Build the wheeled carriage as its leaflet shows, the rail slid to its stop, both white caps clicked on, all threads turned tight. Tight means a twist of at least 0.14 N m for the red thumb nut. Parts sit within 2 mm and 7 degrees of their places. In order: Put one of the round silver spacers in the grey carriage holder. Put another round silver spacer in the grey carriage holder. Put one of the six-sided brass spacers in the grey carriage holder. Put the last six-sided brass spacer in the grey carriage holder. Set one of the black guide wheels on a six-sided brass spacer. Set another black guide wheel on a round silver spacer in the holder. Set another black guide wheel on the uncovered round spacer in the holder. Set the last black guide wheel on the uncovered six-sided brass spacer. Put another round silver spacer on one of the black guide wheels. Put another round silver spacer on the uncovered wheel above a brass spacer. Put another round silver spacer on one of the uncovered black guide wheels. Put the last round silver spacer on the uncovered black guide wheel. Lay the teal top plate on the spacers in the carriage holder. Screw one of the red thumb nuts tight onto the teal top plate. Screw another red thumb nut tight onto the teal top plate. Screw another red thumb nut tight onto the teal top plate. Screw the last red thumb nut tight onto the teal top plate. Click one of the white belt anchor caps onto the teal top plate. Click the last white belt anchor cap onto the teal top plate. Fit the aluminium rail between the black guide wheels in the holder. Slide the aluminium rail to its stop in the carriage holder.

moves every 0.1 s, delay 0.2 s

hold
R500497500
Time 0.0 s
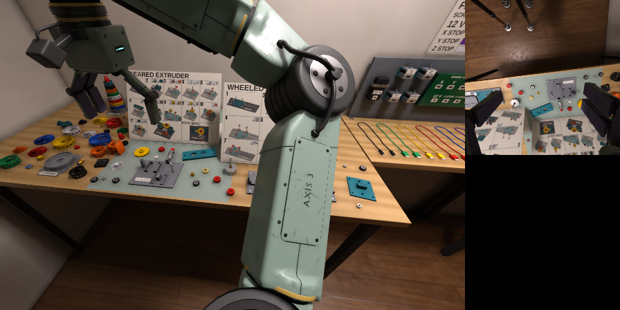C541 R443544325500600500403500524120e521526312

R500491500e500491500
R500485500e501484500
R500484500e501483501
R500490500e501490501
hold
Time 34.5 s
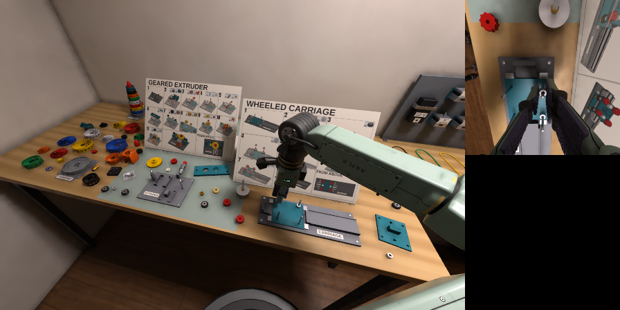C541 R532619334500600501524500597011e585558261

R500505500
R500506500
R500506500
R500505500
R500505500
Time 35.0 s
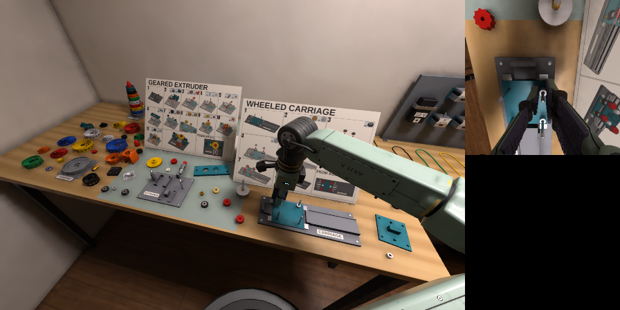C541 R532621334500600501524499597011e585560261

hold
hold
hold
R500500500500500500510
R500500500500500500508
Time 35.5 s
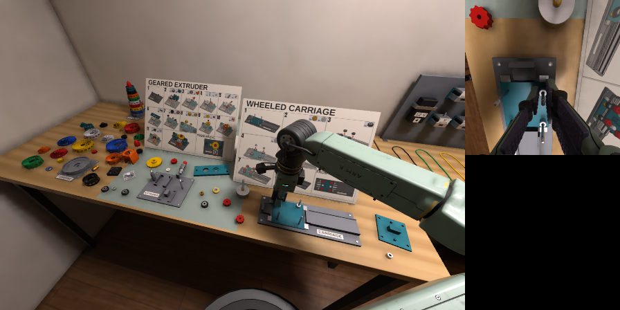C541 R532623334500600501524499597011e586560261

hold
hold
R500496500
R500489500
R500477500500500500506
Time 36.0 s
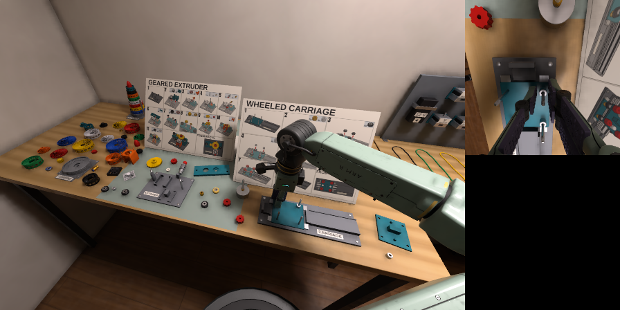C541 R532622334500600501524500597019e585560261

R499464500
R488457502
R470461505500499500500
R453471509499498500500
R442485510499497500500
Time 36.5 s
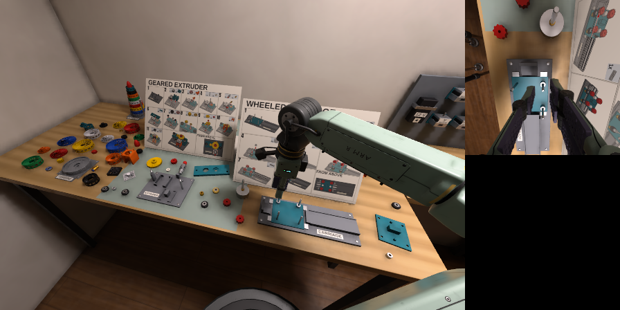C541 R527605335500600501523499597025e582552264

R439496511500497500500e479497551
R439500511500497500500e477506554
R439500511e471501552
R437501510500498501500
R439505510500497501500
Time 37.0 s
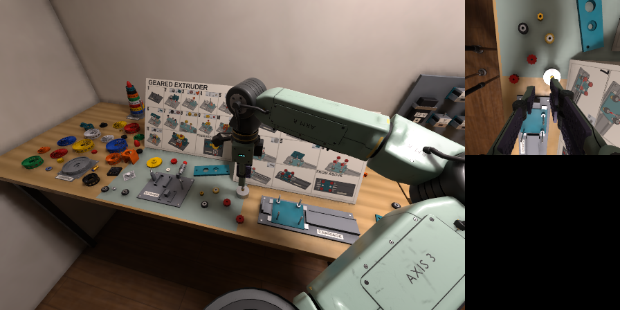C541 R496601340501600500519500598025e570548290

R443514510e464514547
R453525509501498500500e470524541
R466537506
R481536503501499501500
R493528501
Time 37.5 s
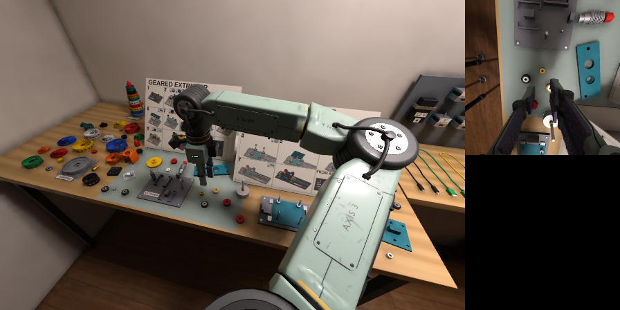C541 R470611345501600500515500599025e553553311

R498518501
hold
hold
R501500500
hold
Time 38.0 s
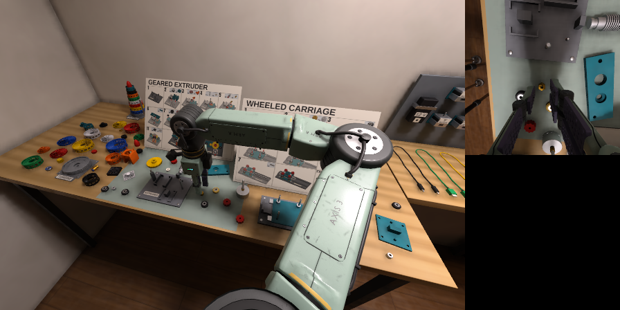C541 R467619345500600500515500599025e552557313

hold
R501506499500499500500
R501512499500498500500
R501515499
R500514499
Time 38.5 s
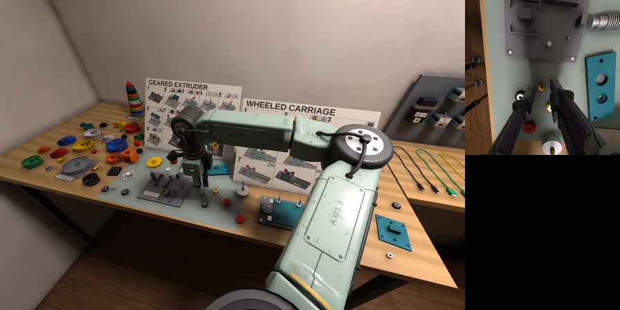C541 R468621345500600500513500599025e552558313

R500509500
hold
R500500500
R500500500500500500483
R500500500
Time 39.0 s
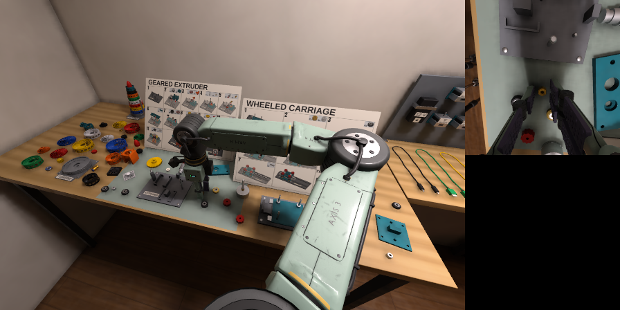C541 R468625345500600500513500599025e553560313

hold
hold
hold
hold
R500500500500500500495
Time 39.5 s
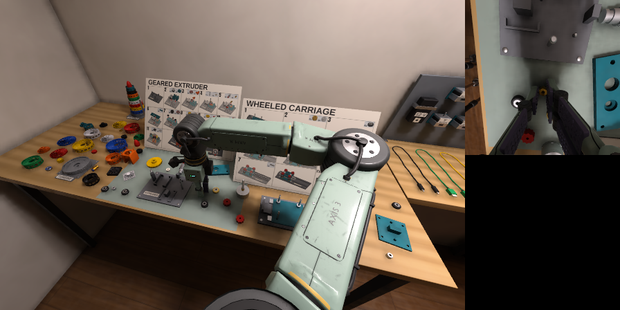C541 R468625345500600500513500599012e553560313

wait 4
R500491500
R501480499500501500500
R504464498500504500500
R510454496500508500500
R525451490499512500500
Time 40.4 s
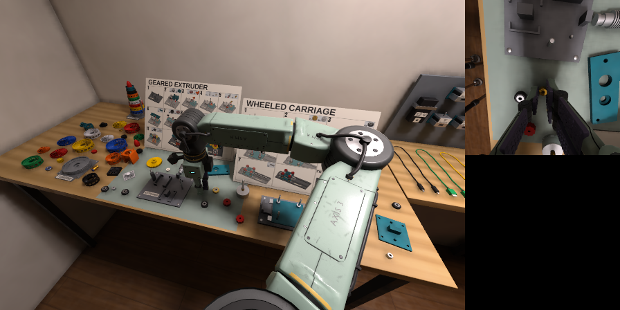C541 R468618344500600501515499599012e553556312

R539458483499514500500
R553474478499517500500
R560489475499518499500
R563499474499518499500
R564501472499518499500
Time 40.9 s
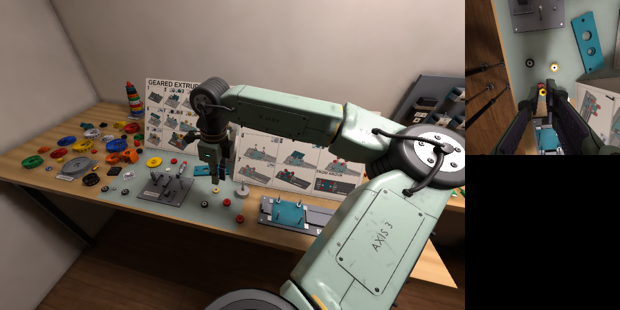C541 R489600336499600501540500592012e568548292

R565502472499518500500
R563504473500517500500
R556512476500514499500
R547521480499511499500
R528524488
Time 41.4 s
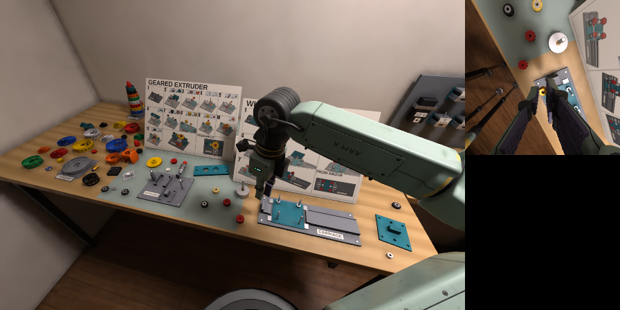C541 R521602323499600501565500576012e584554259

R514523495e506516488
R504513499500501499500e503510498
R501505500e501504500
hold
hold
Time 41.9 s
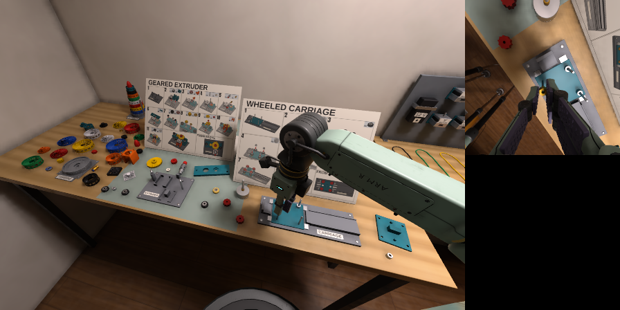C541 R529611320500600500569500572012e587561252

hold
R500501499
R499502499
R499504499
R500505500
R500505500
R500505500
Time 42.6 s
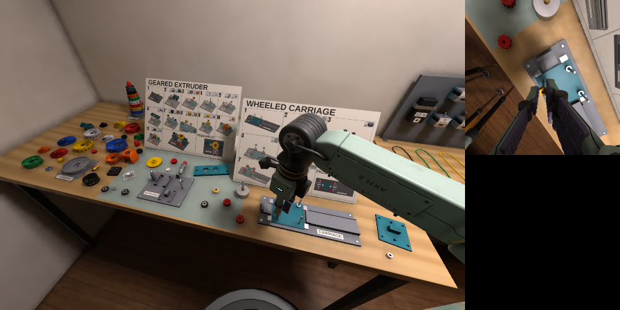C541 R528612319500600500569500572012e587561252

R500506500
R500506500
R500506500
R500506500
R500506500
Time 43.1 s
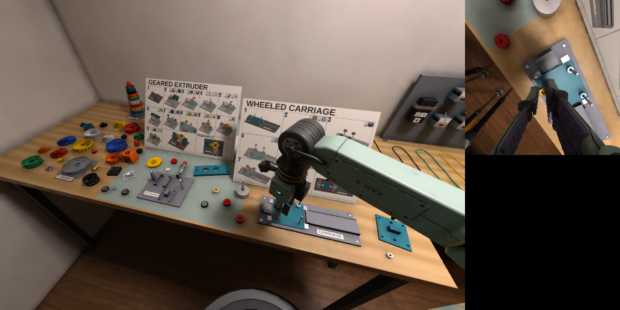C541 R528615319500600500569500572012e587562252

R500505500
R500505500
R500506500
R500506500
R500505500
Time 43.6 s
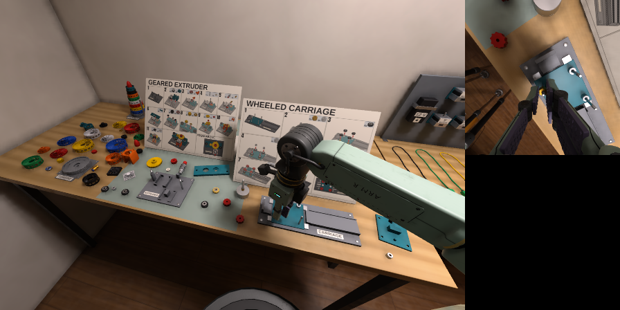C541 R528618319500600500569500572012e588564252

R500505500
R500506500
R500506500
R500506500
R500505500
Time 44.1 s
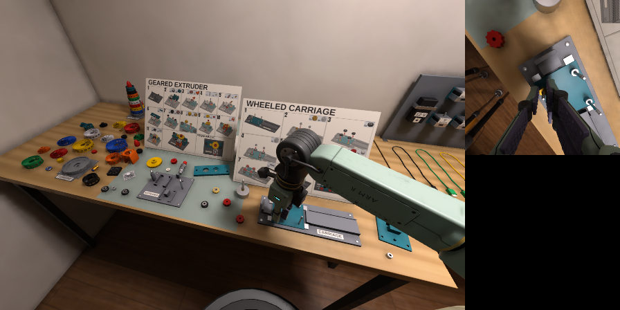C541 R528621319500600500569500572012e588565252

R500505500
hold
hold
R500501500500500500510
R500501500500500500508
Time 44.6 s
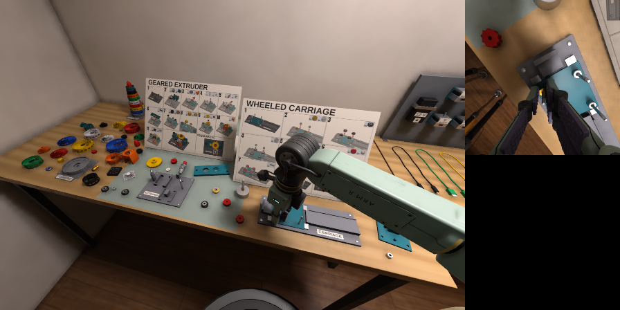C541 R528623319500600500569500572012e588566252

hold
hold
hold
hold
R500494500
R500486500
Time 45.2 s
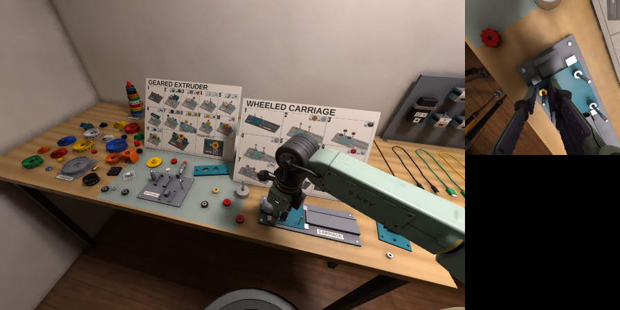C541 R528623319500600500569500572020e588566252

R500476500
R500468500500500500505
R500464500
R500465500
R500472500
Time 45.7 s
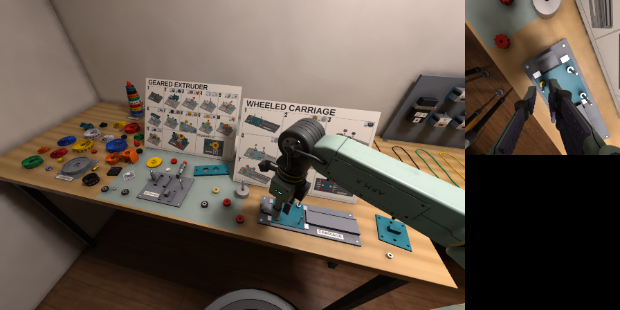C541 R528610319500600501569499572025e587560251

R500481500
R500491500
hold
hold
hold
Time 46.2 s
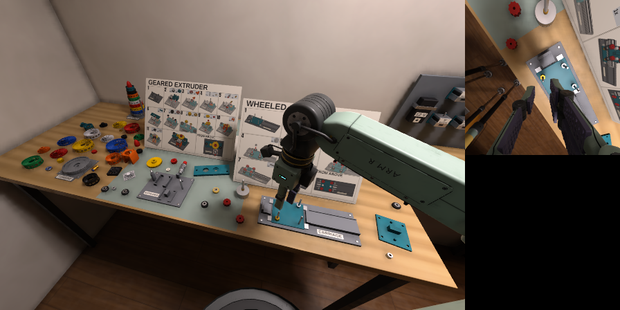C541 R528601319500600500569500572025e586556251

hold
B501497500
B503493500
B504489500
B505486500
B506483500
B508480501
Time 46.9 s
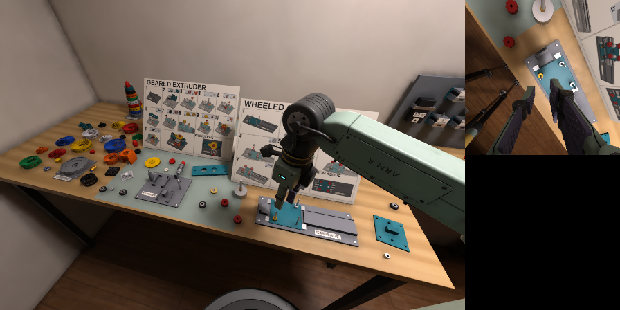C541 R528601319500600500569500572025e587556251

B509476501
B510473501
B511470500
B512468500
B513465500
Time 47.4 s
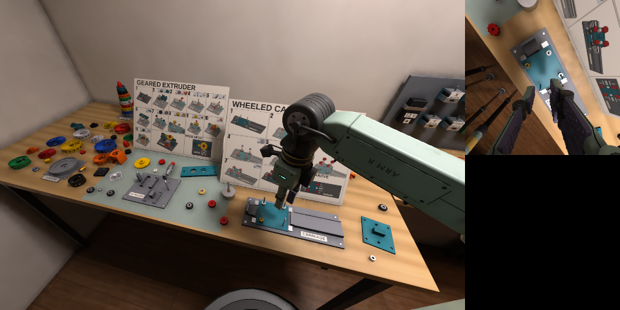C541 R528601319500600500569500572025e587556252

B514463501
B515460501
B515458501
B516457500
B516456501
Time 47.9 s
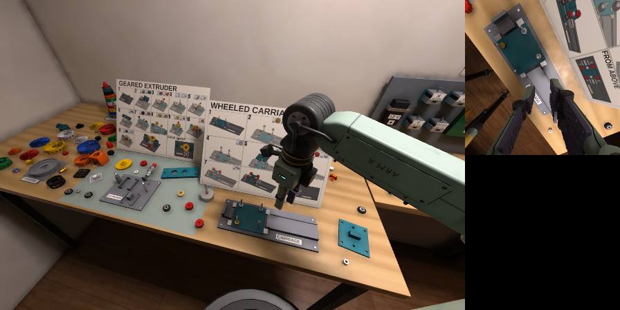C541 R528601319500600500569500572025e588556252

B517454501
B518453501
B518453500
R499500500 B518452501
B517452501
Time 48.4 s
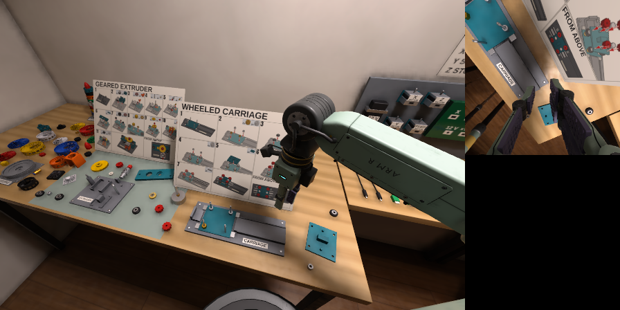C541 R528601319500600500569500572025e588556252

B517452501
B517454500
B518454501
B517455501
B516455501
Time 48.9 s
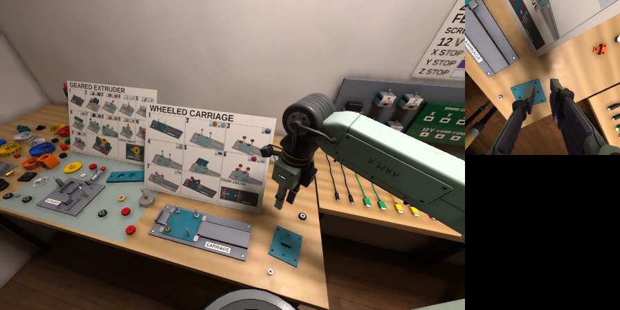C541 R528601319500600500569500572025e588556252

B515458500
B515459500
B515462501
B514463501
B513466501
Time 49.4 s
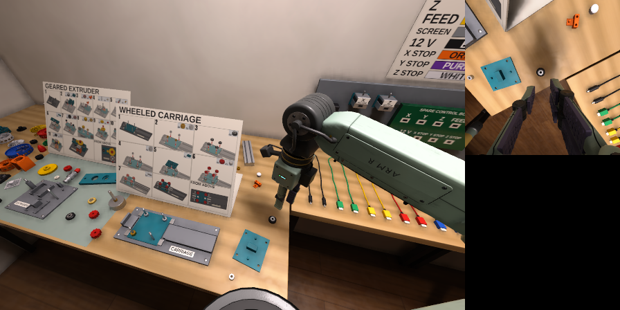C541 R528601319500600500569500572025e588556252

B511469500
B511471500
B509475500
B508478501
B507481501
